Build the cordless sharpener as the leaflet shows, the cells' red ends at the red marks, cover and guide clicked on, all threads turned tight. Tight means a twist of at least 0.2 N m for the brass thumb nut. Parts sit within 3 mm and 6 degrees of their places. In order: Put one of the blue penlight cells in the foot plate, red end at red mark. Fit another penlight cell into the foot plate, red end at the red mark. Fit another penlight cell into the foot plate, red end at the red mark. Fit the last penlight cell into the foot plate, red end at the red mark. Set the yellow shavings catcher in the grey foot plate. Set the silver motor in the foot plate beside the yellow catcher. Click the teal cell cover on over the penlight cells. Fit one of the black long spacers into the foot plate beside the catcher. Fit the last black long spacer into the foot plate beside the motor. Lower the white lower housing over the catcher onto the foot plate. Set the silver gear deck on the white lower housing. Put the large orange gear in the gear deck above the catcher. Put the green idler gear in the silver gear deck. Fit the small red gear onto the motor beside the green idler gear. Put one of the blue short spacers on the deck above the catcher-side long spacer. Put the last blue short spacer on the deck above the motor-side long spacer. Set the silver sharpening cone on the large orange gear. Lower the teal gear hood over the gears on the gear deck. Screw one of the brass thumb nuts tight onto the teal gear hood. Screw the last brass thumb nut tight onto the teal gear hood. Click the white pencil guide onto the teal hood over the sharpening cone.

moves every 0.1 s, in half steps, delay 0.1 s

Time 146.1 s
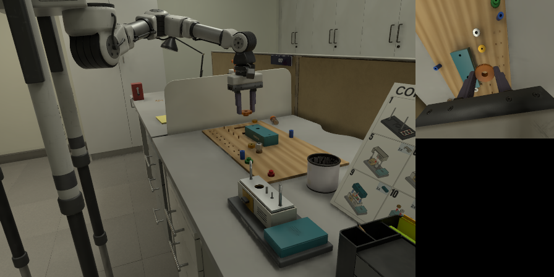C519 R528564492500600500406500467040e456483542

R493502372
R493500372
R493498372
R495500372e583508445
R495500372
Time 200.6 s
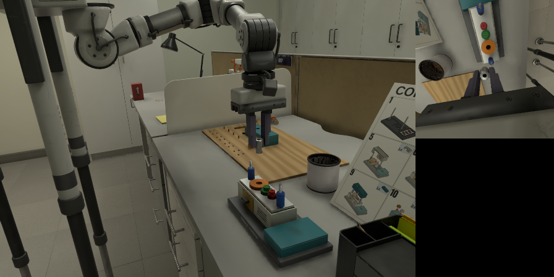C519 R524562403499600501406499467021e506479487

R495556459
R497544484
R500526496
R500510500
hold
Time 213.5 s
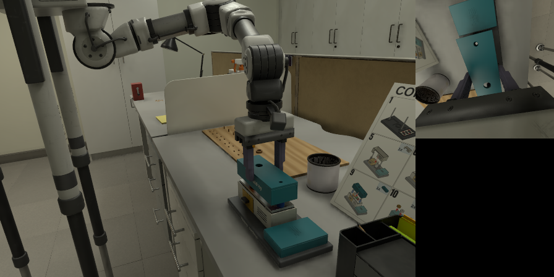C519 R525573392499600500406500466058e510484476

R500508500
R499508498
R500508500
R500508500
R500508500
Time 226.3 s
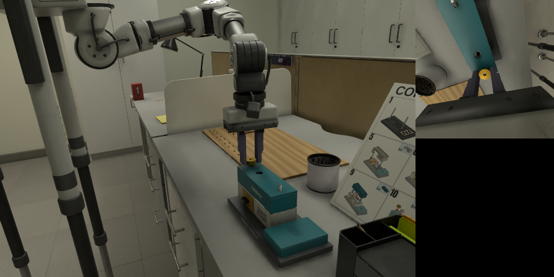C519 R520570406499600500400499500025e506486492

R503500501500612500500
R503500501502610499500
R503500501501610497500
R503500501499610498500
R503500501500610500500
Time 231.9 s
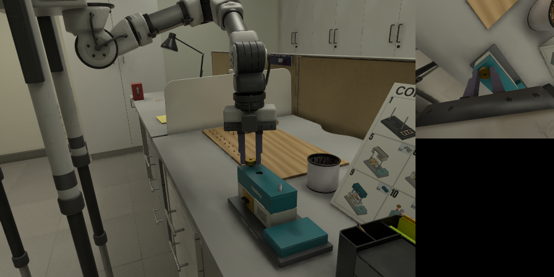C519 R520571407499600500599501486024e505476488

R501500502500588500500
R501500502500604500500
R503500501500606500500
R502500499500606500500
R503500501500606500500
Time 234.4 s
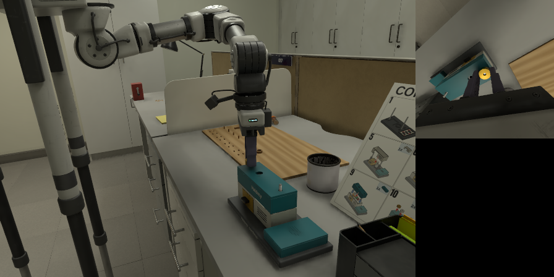C519 R520571407499600500520500598024e506489493

R503500501499606498500
R503502501499606498500
R503502501500606500500
R503502501500600500510
R503500501502564499508e501510502
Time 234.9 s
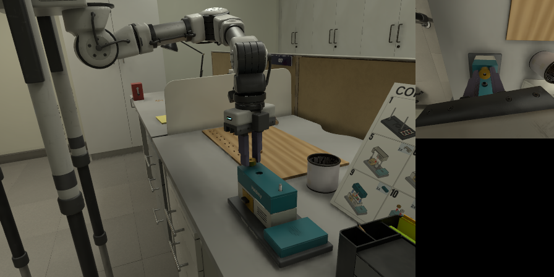C519 R520571407499600500592501540024e506491494

hold
hold
R500500500500492500500
R500500500500458500500
R500502500500418500500
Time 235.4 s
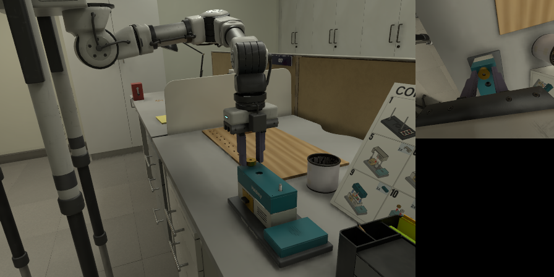C519 R520571407499600501591501541032e506492494

R500502500499398498500
R497500499500394500500
R498500501500394500500
R500500500500394500500
R500500500500394500500
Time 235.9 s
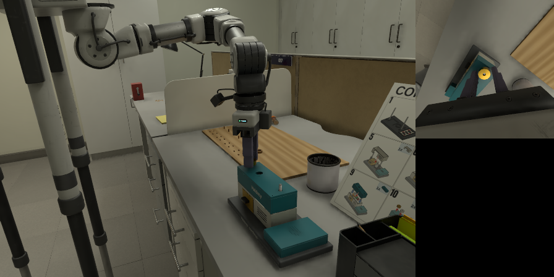C519 R520571407499600500519500598032e506491493

R500500500500394500500
R500500500500394500500
R500500500500394500500
R500500500500394500500
R500500500500394500500
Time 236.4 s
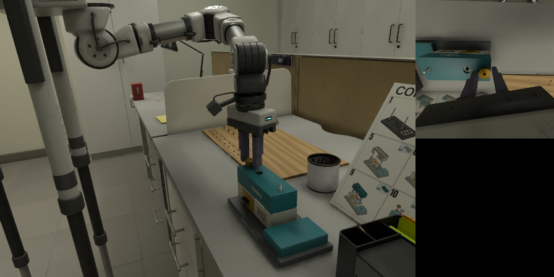C519 R520571407499600500429499571032e506489493

R499498498499394498500
R499500498499394498500
R500500500500394500500
R500500500500394500500
R500500500500394500500
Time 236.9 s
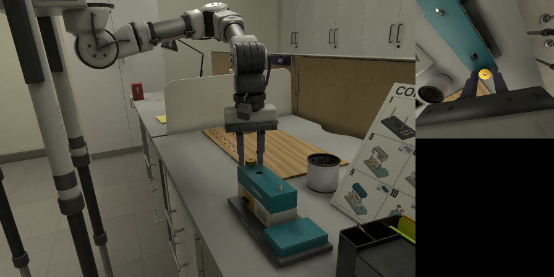C519 R520571407499600500402500481032e506487492

R500500500500394500500
R500500500500394500500e498484496
R500500500500394500500
R500500500500394500500
R500500500500394500500
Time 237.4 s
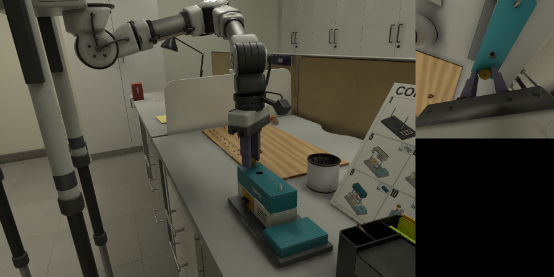C519 R520571407499600500460500408032e506484491

R500500500500394500500
R500500500500394500500
R500500500500394500500
R500500500500394500500
R500500500500394500500
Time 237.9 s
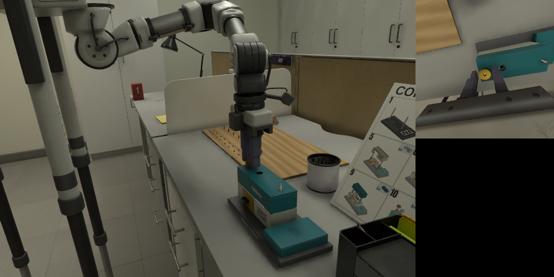C519 R520571407499600500553501415032e505481490

R500500500500394500500
R500500500500394500500
R500500500500400500500
R500500500500436500500
hold
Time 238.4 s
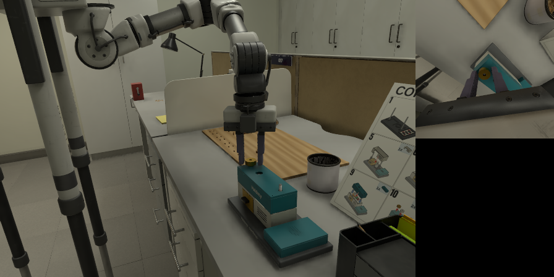C519 R520571407499600500599501486032e505477489

hold
R500500500500500500489
hold
hold
hold
hold
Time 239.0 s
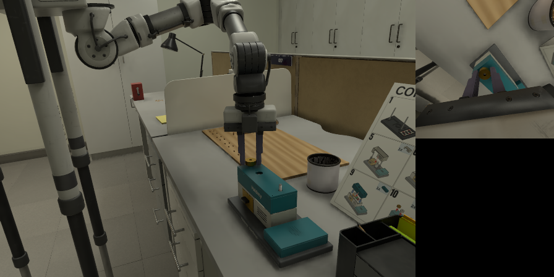C519 R520571407499600500599501486025e505477489

hold
R502500499500500500494
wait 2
R502500499500546500500
R502500499500592500500
R502500499500614500500
R502500499499614498500
R502500499499614498500
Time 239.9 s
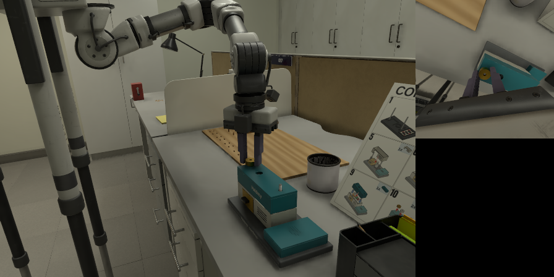C519 R520571407499600500571501430025e505480490

R500500500500614500500
R500500500500614500500
R500500500500614500500
R500500500500614500500
R501500502500614500500
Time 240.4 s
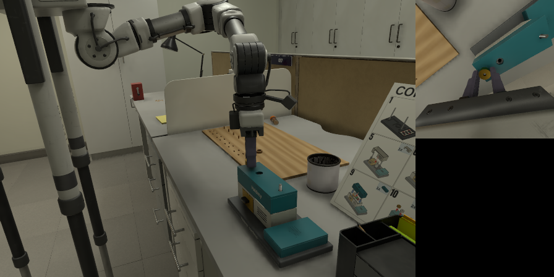C519 R520571407499600500475500403025e506483491

R501500502500614500500
R501500502500614500500
R501500502500614500500
R503500501500614500500
R503500501500612500500
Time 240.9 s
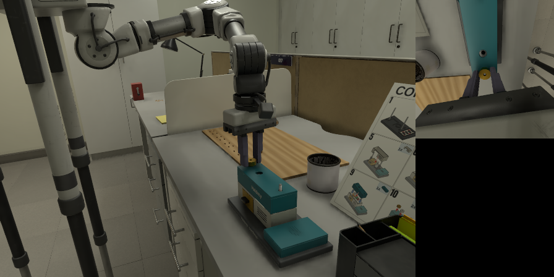C519 R520571406499600500404499473025e506486492

R503500501500612500500
R503500501500614500500
R503500501500614500500
R503500501500614500500
R503500501500614500500
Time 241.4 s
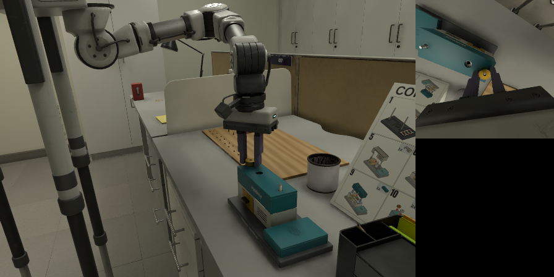C519 R520571406499600500428499569025e506489493

R503500501500614500500
R503500501499614498500
R503500501499614498500
R503500501501614497500
R503500501501614497500
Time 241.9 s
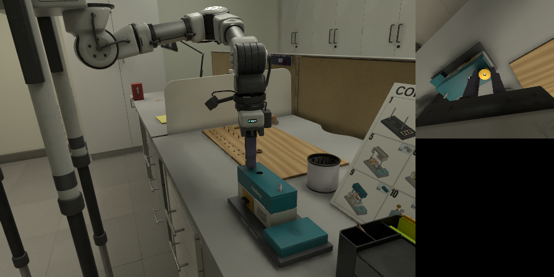C519 R520571407499600500523501597025e506490493

R503500501500614500500
R503500501500612500500
R503500501500606500510
R503500501499568498507
hold
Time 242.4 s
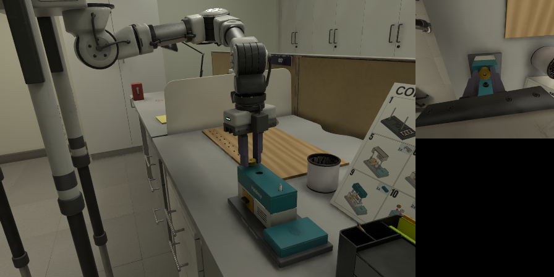C519 R520571406499600500595501531026e506491494

hold
R500500500502492499500
R498500501502454499500
R500500500500412500500
R500500500498390501500
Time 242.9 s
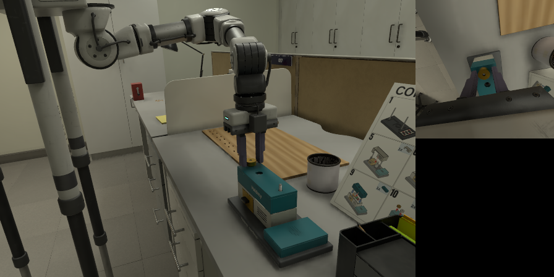C519 R520571407500600500586500551032e506491494

R500500500500386500500
R500500500500386500500
R499500498500386500500
R498500501498386501500
R500500500498388501500
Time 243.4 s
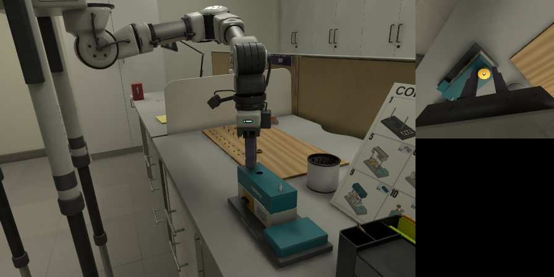C519 R520571407500600500500500600032e506489493

R500500500500388500500
R499500498500386500500
R500500500500386500500
R500500500500386500500
R500500500500386500500
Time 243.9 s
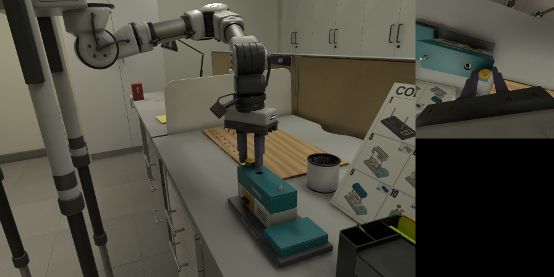C519 R520571407500600500414500551032e506487492

R500500500500386500500
R500498500500386500500
R500498500498386501500
R500500500498386501500
R500500500500386500500
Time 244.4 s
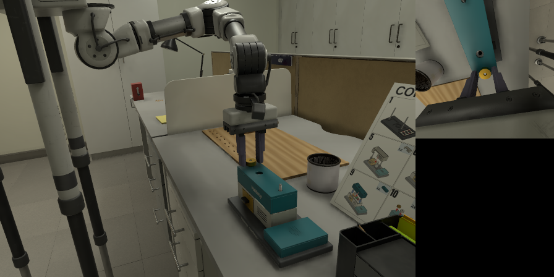C519 R520571407499600500413499451032e506485492

R500500500502386499500
R500500500500388500500
R500500500500388500500
R500500500500386500500
R500500500500386500500
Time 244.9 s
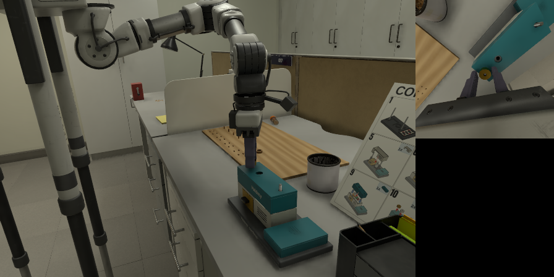C519 R520571407499600500498500400032e505482491

R500500500500386500500
R500500500500386500500e499492498
R500500500500386500500
R500500500500386500500
R500498500500394500500
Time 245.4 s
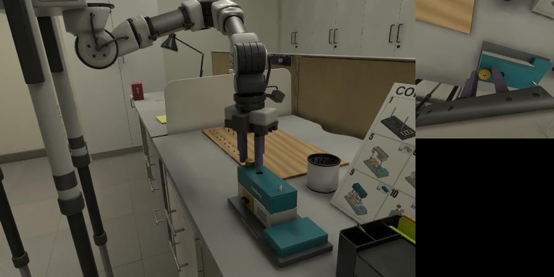C519 R520571407499600500586501448032e505479489

R499498498500432500500
R500500500
hold
R501500502500500500489
R500500500
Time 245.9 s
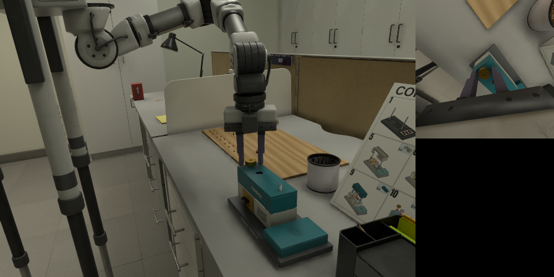C519 R520571407499600500599501486032e505477489

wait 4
R500500500500500500495
hold
hold
R502500499500544500500
R502500499500586500500
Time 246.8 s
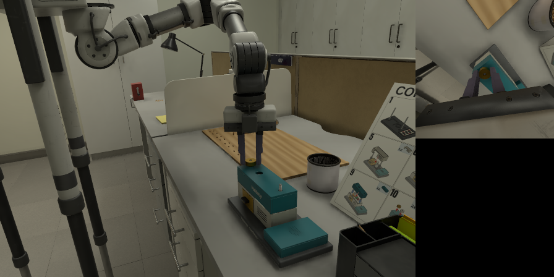C519 R520571407499600500599501483025e505478489

R502500499500604500500
R502500499500606500500
R500500500500606500500
R500500500500602500500
R500500500500578500500
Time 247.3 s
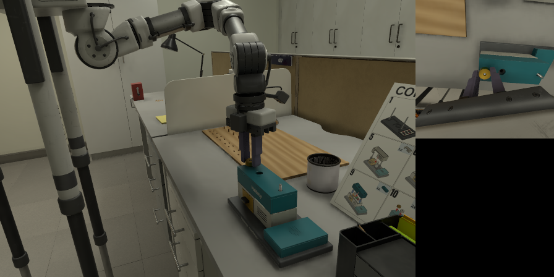C519 R520571407499600500544501410025e505481490

R500500500500552500500
R500500500500538500500
R500500500500534500500
R500500500500534500500
R501500502500540500500
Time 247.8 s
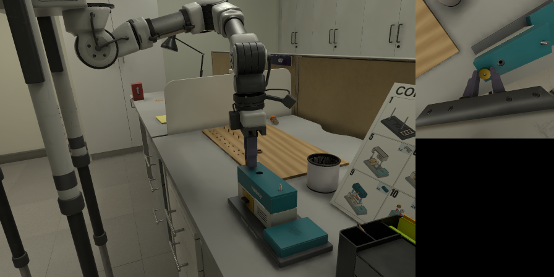C519 R520571407499600500500500400025e506482491

R501500502500564500500
R501500502500590500500
R500500500500602500500
R500500500500600500500
R501500502500578500500
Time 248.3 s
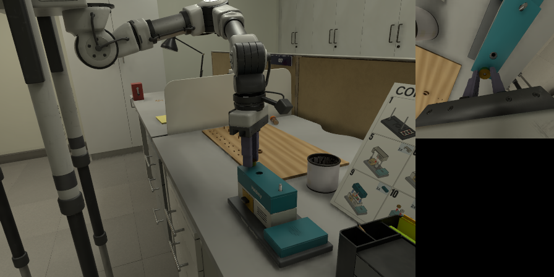C519 R520571407499600500435500424025e506485492

R501500502500552500500
R501500502500538500500
R503500501500536500500
R503500501500534500500
R503500501500538500500
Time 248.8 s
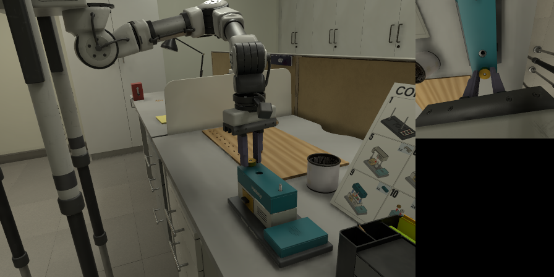C519 R520571407499600500408499461025e506486492

R501500502500564500500
R503500501500590500500
R503500501500602500500
R503500501502600499500
R503500501502578499500
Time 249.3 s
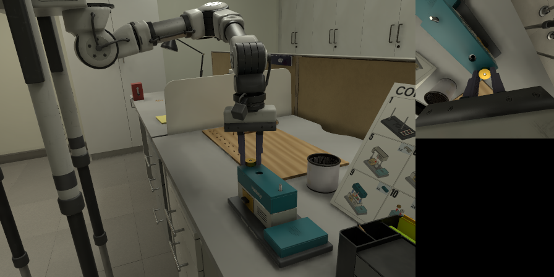C519 R520571406499600500405499531025e506488493

R503500501500552500500
R503500501500538500500
R503500501500534500500
R503500501501534497500
R503500501501540497500
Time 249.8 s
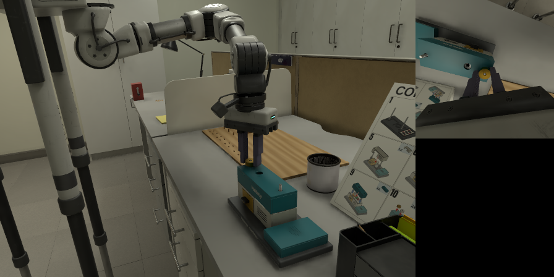C519 R520571407499600500428499569025e506488493

R503500501500564500500
R503500501500590500500
R503500501500602500500
R503500501499600498500
R503500501499578498500
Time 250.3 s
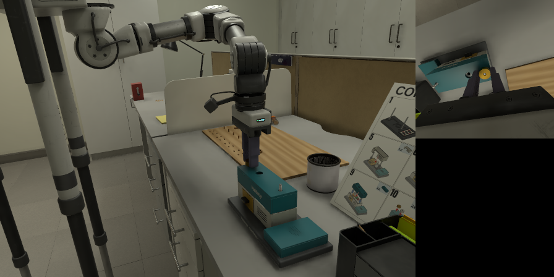C519 R520571407499600500491500600025e506490493

R503500501502552499500
R503500501502538499500
R503500501500534500500
R503500501500534500500
R503500501500540500500
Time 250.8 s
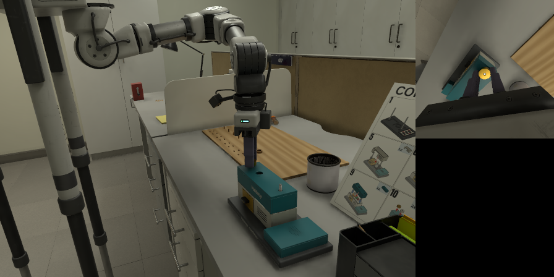C519 R520571407499600500539501592025e506490493

R503500501499564498500
R503500501499590498500
R503502501502602499500
R503502501502598499500
R503502501500562500500
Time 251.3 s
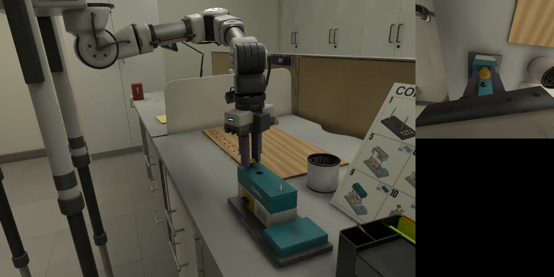C519 R520571406499600500588501547025e506491493

R503500501499524498500
hold
hold
R503500501500498500510
R503500501500498500507
hold
